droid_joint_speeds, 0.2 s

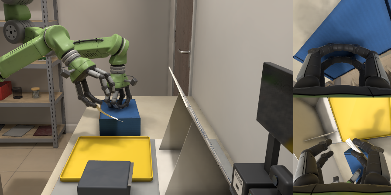R joints -16 -44 57 105 6 -100 -115, 472 -193 176, 63 -24 -74, -68 30 -67, 51, tips 19 -33 146, 18 34 146, -18 33 147, -18 -33 147. L joints -24 -1 63 36 41 -121 118, 512 4 68, 1 0 -100, -61 -79 0, 0, tips 18 6 129, 18 -3 129, -18 -5 130, -18 5 130. Torso joints 739. Base. Camera 582 -1134 456, 4 96 -29, 100 -3 1

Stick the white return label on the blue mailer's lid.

[0.03, 0.02, 0.02, -0.02, 0.03, -0.06, -0.03, 0.61, 0.000, 0.000, 0.000, 0.000, 0.000, 0.000, 0.000, 0.000, 0.000, 0.000, 0.000, 0.000, 0.10, -0.11, 0.02, 0.15, 0.05, -0.09, -0.05, 1.00, 0.000, 0.000, 0.000, 0.000, 0.000, 0.000, 0.000, 0.000, 0.000, 0.000, 0.000, 0.000, -0.002, 0.000, 0.000, 0.00]
